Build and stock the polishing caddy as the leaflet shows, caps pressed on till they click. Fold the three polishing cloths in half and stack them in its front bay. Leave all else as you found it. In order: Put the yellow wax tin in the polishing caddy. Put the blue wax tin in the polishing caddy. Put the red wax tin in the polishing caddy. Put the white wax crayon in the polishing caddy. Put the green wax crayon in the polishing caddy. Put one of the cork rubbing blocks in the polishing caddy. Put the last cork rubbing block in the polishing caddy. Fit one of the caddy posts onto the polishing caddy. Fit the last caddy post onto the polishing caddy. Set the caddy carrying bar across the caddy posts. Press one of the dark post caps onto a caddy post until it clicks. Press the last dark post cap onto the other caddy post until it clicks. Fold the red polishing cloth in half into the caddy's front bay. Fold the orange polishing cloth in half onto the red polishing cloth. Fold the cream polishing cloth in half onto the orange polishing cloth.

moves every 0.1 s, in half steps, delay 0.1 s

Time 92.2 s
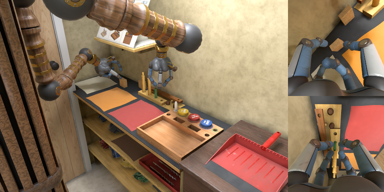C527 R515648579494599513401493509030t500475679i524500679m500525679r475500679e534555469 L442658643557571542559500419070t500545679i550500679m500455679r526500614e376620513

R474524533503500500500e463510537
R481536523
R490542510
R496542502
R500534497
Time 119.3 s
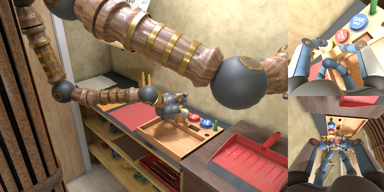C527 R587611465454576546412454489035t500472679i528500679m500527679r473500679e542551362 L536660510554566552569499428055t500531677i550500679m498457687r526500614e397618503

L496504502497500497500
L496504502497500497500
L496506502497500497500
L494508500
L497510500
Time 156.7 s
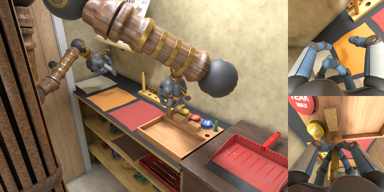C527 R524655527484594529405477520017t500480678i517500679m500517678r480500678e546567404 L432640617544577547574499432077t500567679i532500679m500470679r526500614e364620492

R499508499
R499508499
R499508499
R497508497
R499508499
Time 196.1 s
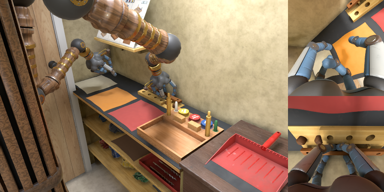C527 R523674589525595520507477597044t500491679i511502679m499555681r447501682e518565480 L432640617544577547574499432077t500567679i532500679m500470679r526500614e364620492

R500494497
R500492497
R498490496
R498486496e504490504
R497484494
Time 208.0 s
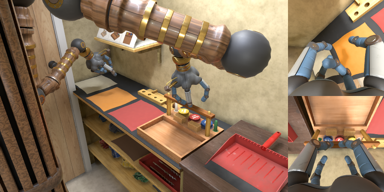C527 R545634496520596517509481598067t500474679i526500679m500561679r440500679e554544384 L432640617544576547574500432077t500567679i532500679m500470679r526500614e364620492

R501482558496504504500m500488500r512500500
R498484572496506507500m500488500r512500500
R497486582496508507500m500488500r512500500
R495496588496510507500m500488500r512500500e504504605
R491504590495510506500m500488500r512500500
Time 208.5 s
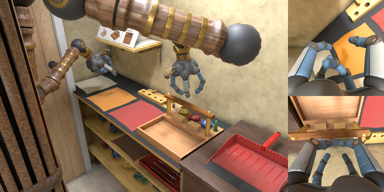C527 R545630515515598512516486598052t500472679i528500679m500543679r457500679e557544403 L432640617544577547574500432077t500567679i532500679m500470679r526500614e364620492

R491510590496510507500m500488500r513500500
R488514587496508507500t500502499i497500499m500498499r502500499
R486522583496508507500t500507497i489500495m500492496r508500496e479512596
R486526583496510507500t500499500i501500500m500496500r504500500e474512596
R486530580496510507500t500498501i503500501m500498501r503500501e470514595
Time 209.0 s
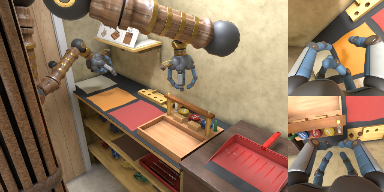C527 R543635539508600505526493596036t500476677i522500677m500531677r470500677e554547431 L432640617544577547574499432077t500567679i532500679m500470679r526500614e364620492

R483538577497508506500m500499502r501500502
R484548570497508506500t500501500i499500500m500499499r502500499
R482558560499506504500t500499500i501500500m500498500r501500500
R485566549500506503500
R487572537500504503500i502500501m500499501e455530554
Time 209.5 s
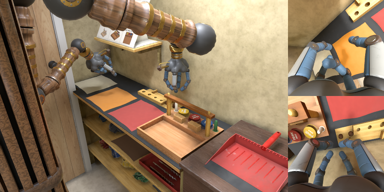C527 R538648559501600500533499594036t500473678i526500678m500529678r473500678e543553455 L432640617544577547574499432077t500567679i532500679m500470679r526500614e364620492

R491572522e462528541
R496566510501502499500e467528527
R499556501e474526514
R500542497503500500500e481520509
R501528496e488512508
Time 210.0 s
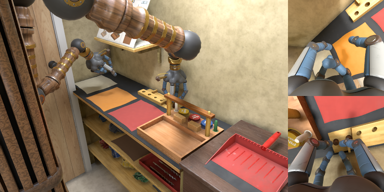C527 R536666564500600499535501594037t500472679i528500679m500528679r472500679e533560465 L432640617544577547574499432077t500567679i532500679m500470679r526500614e364620492

R500518497
R500508497
hold
hold
hold
R500498497
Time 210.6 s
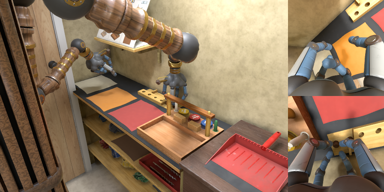C527 R536670564500600500535500594037t500472679i528500679m500528679r472500679e532562466 L432640617544577547574499432077t500567679i532500679m500470679r526500614e364619492

R501498496
hold
R501498496
hold
hold
hold
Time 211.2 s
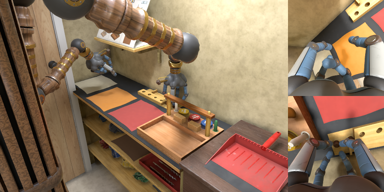C527 R537670563500600500535500594037t500472679i528500679m500528679r472500679e532562465 L432640617544577547574499432077t500567679i532500679m500470679r526500614e364619492

R499504499
R497510500
R497514500
R499514499
R497514497
R497514497
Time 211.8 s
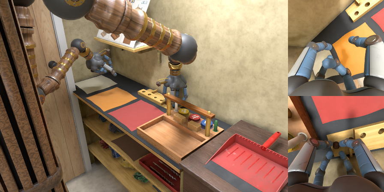C527 R536673564500600500535500594037t500472679i528500679m500528679r472500679e530563467 L432640617544577547574499432077t500567679i532500679m500470679r526500614e364619492

R500514497
R500512497
R500506497
hold
hold
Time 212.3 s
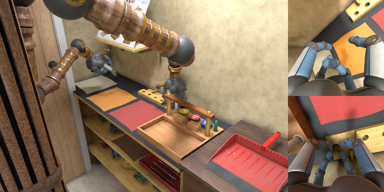C527 R536677564500600500535500594037t500472679i528500679m500528679r472500679e528565468 L432640617544577547574499432077t500567679i532500679m500470679r526500614e364619492

hold
Rt500505500i494500500m500495500r505500500
hold
Ri494500500m500495500r505500500
Rt500505500i494500499m500494500r505500500
Ri494500500m500495500r505500500
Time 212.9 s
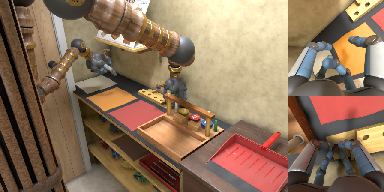C527 R536677564500600500535500594027t500477679i522500679m500523679r477500679e528565468 L432640617544577547574499432077t500567679i532500679m500470679r526500614e364619492

Rt500505500i494500500m500494500r506500500
Rt500504498i494500497m500494497r506500497
Rt500512493i482500489m500482489r518500489
Rt500519488i471500480m500472481r529500481
Rt500521486i468499478m500469479r532500478
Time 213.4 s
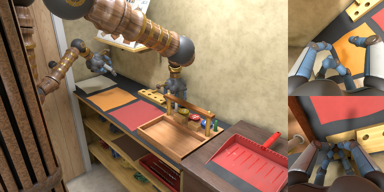C527 R536677564500600500535500594020t500480679i519501679m500519679r480500679e528565467 L432640617544577547574499432077t500567679i532500679m500470679r526500614e364619492

Ri470499479m501470480r531501479
hold
Rt500520488i471498480
hold
hold
R500484497
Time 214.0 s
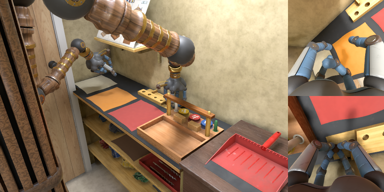C527 R536677564500600500535500594019t500480678i518501678m499519678r480499679e528565467 L432640617544577547574499432077t500567679i532500679m500470679r526500614e364619492

R500468497
R500450497
R498438496e525472491
R504424484500498500500i471497480m503471480r531502479e536464482
R510418471500496500500e543464469
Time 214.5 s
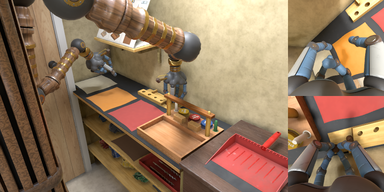C527 R536665563500600500535499594019t500480678i518501678m499519678r480499679e533561465 L432640617544577547574499432077t500567679i532500679m500470679r526500614e364619492

R520420455499496501500
R526428445499494501500
R529434437499492501500
R529440431499492501500e539474435
R530446427499494501500e537472431
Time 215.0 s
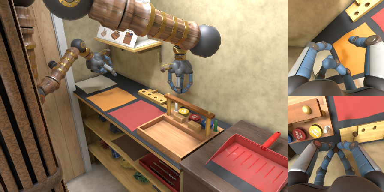C527 R543645550501600501529499596019t500480678i519500678m499519678r480499678e546553449 L432640617544576547574499432077t500567679i532500679m500470679r526500614e364620492

R531450425499494501500e533476429
R530456421499492501500e527480427
R530458418499494501500e524478424
R528460417499494501500
R528464417497494500500
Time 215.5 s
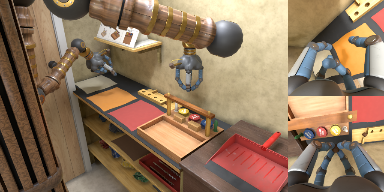C527 R551633529500600501524499597019t500480678i519500678m499519678r480499678e555546428 L432640617544576547574499432077t500567679i532500679m500470679r526500614e364619492

R527470416497494500500
R528476414499494501500e508482420
R528482411499494501500e505480418
R526488410i471496480m503471481r531503479e500486418
R521496410499496501500e494492418
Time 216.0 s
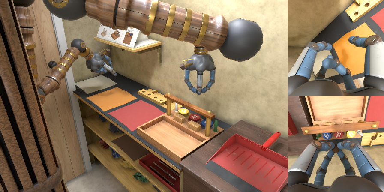C527 R559626505500600501518499598019t500480678i519500678m499519678r480499678e558541404 L432640617544576547574499432077t500567679i532500679m500470679r526500614e364620492

R517502412499494501500
R514508420
R510510430499496499500
R508510445
R504510457
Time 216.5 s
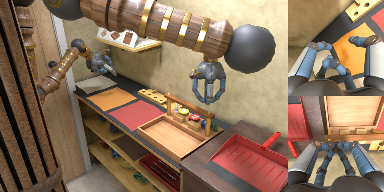C527 R563628483500600501514499599019t500480678i519500678m500519678r481500678e554541382 L432640617544576547574499432077t500567679i532500679m500470679r526500614e364620492

R503508470499498501500e495496479
R499504480
R500500489
hold
hold
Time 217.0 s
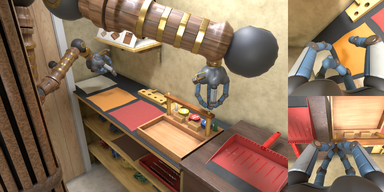C527 R565630477500600500513500599019t500480678i519500678m500519678r481500678e552540375 L432640617544577547574499432077t500567679i532500679m500470679r526500614e364620492

hold
hold
R496498502
R494498503
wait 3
R497500500
R496506502
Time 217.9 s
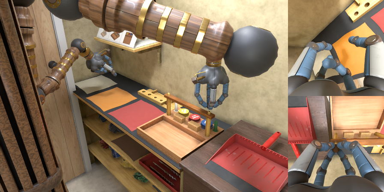C527 R564630478500600500513500599019t500480678i519500678m500519678r481500678e553540376 L432640617544577547574499432077t500567679i532500679m500470679r526500614e364620492

R496510502
R497510500
R497508500
R497508500
R497508500
